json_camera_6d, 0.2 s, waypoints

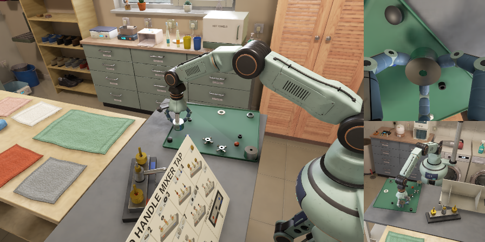R -17 14 1156, 4 81 58, 2 -58 81, 47, tips 0 -33 138, 26 15 133, -26 15 133. Base. Camera 738, -5 -81 -59
{"arm": {"position": [-0.017, 0.014, 1.156], "rotation": [-0.999, 0.018, 0.036, 0.019, -0.585, 0.811], "gripper": 0.047, "thumb": [0.000, -0.033, 0.138], "index": [0.026, 0.015, 0.133], "middle": [-0.026, 0.015, 0.133]}, "base": [0.000, 0.000, 0.000]}

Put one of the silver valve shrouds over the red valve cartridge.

{"arm": {"position": [-0.021, 0.026, 1.101], "rotation": [-0.998, 0.060, -0.009, -0.043, -0.587, 0.809], "gripper": 0.032, "thumb": [0.000, -0.023, 0.134], "index": [0.014, 0.009, 0.128], "middle": [-0.015, 0.008, 0.128]}, "base": [0.000, 0.000, 0.000]}
